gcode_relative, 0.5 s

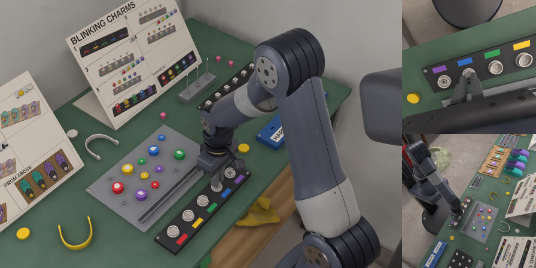R 434 -116 847, -1 0 -100, 0 100 0, 11. Base. Camera -52 570 1874, 43 -55 -71, -79 -62 0

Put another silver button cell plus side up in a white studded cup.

G91 G1 X1.7 Y-0.5 Z-0.2 A0.0 B0.0 C0.0 S7.6
